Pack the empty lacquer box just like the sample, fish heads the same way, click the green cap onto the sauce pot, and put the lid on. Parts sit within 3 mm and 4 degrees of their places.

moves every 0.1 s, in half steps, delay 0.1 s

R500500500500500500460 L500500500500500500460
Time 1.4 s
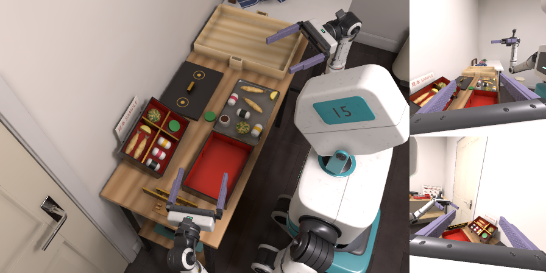C558 R550720463409507458458497591128e617791491 L489755380523507597597487478128e515804283

R497502500496498496460 L499502501496498498460
R493506501490494487460 L496502501487496495460
R486516505481488471500 L490508501473488489460
R477526508470484454460 L483516502457480483460
R474538511467482443460 L477526499445474480460
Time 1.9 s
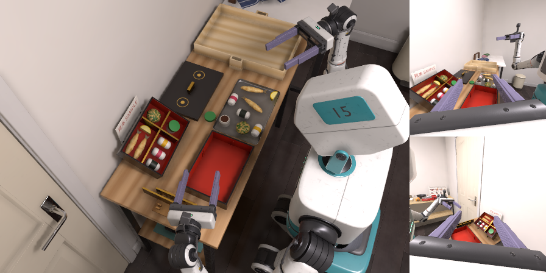C558 R548723464414517451453514587088e619787493 L487756380518520596597479487088e512799279

R474548511470484437460 L472534494444470479460
R477556514479490437460 L465542486447466482460
R481562515486496442463e521424516 L461548482448462483468
R484572518491500442500e493450513 L454554478451458486500
R485584519499506441500e467468512 L450562473451456489500
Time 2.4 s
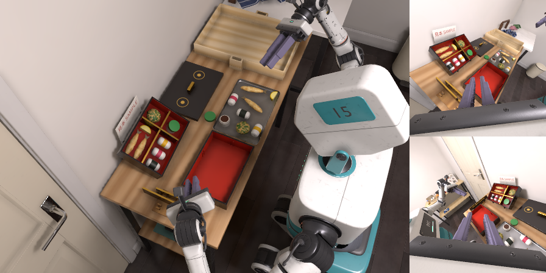C558 R542738467439548437466556575034e628766499 L478767377497564576589466531015e501776273

R487592521504512441500 L446572469451454492500
R490600524510516441500 L443578463453452495500
R492608527517522442500e474484505 L439584459456452498500
R497616528522530445500e491480503 L434588457458452502500e481492535
R501624530528538448500e493494501 L446576463465458503500e485490525
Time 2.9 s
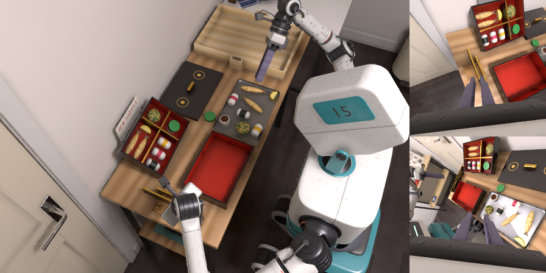C558 R539764474466579450511557582034e619760502 L463789367477591535562486577015e493769282

R502632534534544451500e484506501 L462552472477472505500e493494515
R505638534538550453500e484504501 L479530484487486504500e497500508
R508638534541554456500e475510499 L492512494496494501500
R508616528536548465500e468518498
R505582520526536478500
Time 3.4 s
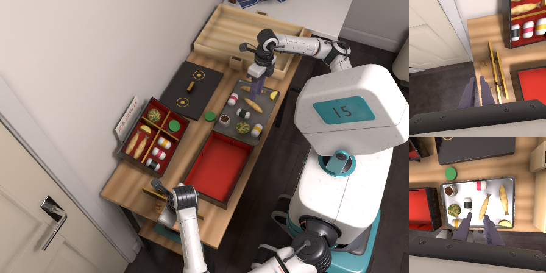C558 R540801483494599489565512575034e615761502 L455799362470594516546500589015e491768286

R505544511516520490500
R504516504507508496500
hold
hold
hold
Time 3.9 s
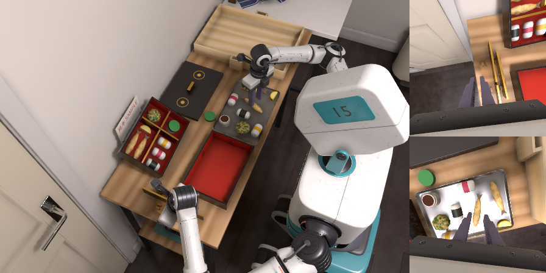C558 R541809485500600500575500566034e611764501 L455799362470594516546500589015e491768286

R497514497499498501500
R496528496
R497532497
R500530500
R500522500
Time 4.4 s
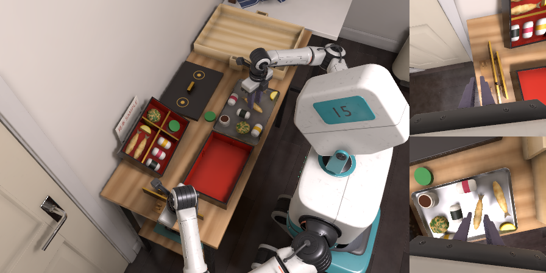C558 R541815484500600500574500567034e612765501 L455799362470594516546500589015e491768286

R501514499
R500506500
hold
hold
R500500500500500500485
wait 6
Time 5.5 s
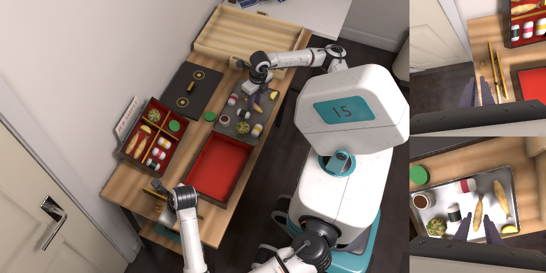C558 R541817484500600500574500567034e612766501 L455799362470594516546500589015e491768286

hold
hold
hold
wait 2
R500486500
R497472497
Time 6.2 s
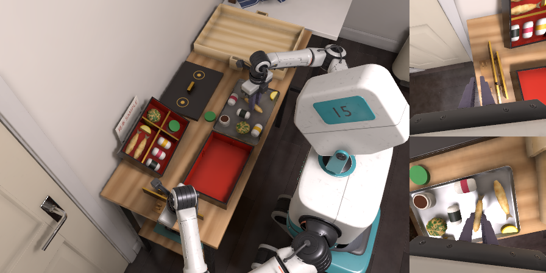C558 R541817484500600499574500567019e612766501 L455799362470594516546500589015e491768286

R489466486500504500500
R479468470500512500500e465490501
R457470444500524500500e439474500
R438472418500534500500e417456497
R429474405500538500500e403452488
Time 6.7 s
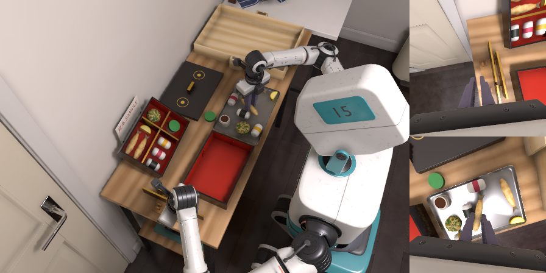C558 R534808475499600500582501557019e604763501 L455799362470594516546500589015e491768286

R426476402500540500500e393454475
R426478402500542500500e395466465
R424482401500542500500e398462457
R424486401499542501500e402464447 Le500498497
R426486402499542501500
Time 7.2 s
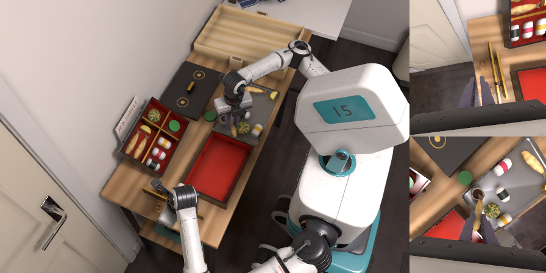C558 R514803448500600501598499522019e575751493 L455799362470594516546500589015e491768285

R427488401499542501500
R427492401500542500500
R424496401500540500500
R424496401500540503500
R427498404500540503500
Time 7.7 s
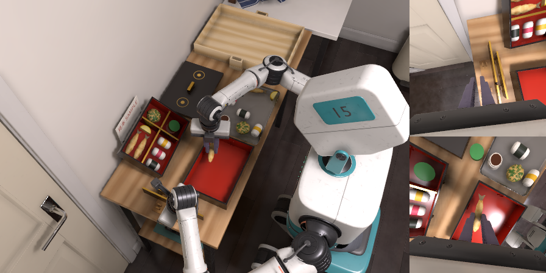C558 R494800421501600501599499483019e551746471 L455799362470594516546500589015e491768285

R434502411500538503500
R451506434499528501500
R467508460499516501500
R483512483500508503500
R496516496
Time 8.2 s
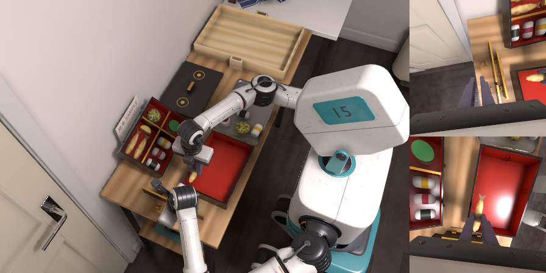C558 R480801402501600501591499458019e539745448 L455799362470594516546500589015e491768285

hold
R500504503
hold
hold
R500502500
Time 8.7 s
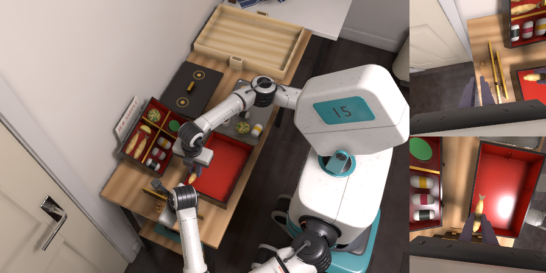C558 R480803402500600501591500458019e539746448 L455799362470594516546500589015e491768285

R501508501500496500500
R503518503500492500500
R501532501
R501544501500498500500
R500546500
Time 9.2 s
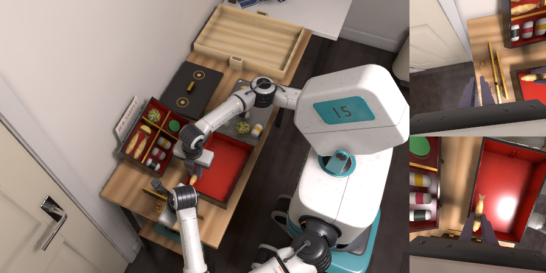C558 R481809403500600501592500461019e539748449 L455799362470594516546500589015e491768285

R499538501
R500526500
R500516500500500500506
hold
R500502500
